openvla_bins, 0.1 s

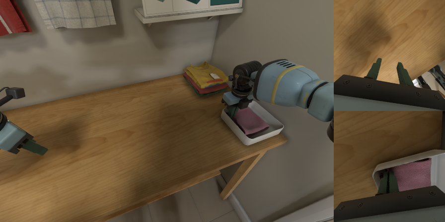R 280 16 682, 3 70 72, 94 -26 21, 3. L -363 98 434, 7 54 84, 88 36 -30, 43. Base. Head 0 45. Camera 521, 0 -71 -71

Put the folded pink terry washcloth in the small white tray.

128 128 128 128 128 128 4 128 128 128 128 128 128 100 128 128 128 128 128
